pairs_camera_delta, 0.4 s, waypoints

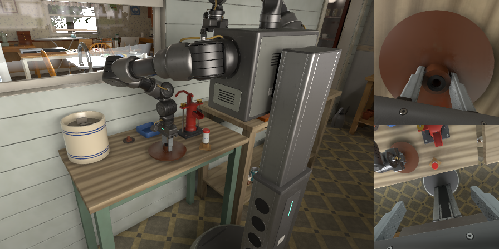R 117 -332 1001, -3 91 42, 79 -24 57, 110. L -100 110 1140, -2 91 42, -63 -34 70, 41. Base. Camera 617, 3 -91 -42

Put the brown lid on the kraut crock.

R: position x=+0 y=+0 z=+0 | L: position x=-15 y=-44 z=-23 rotation rx=+0.1 ry=+0.2 rz=+0.1 grip=-40 | base forward=+0 left=+0 turn_left=+0.0
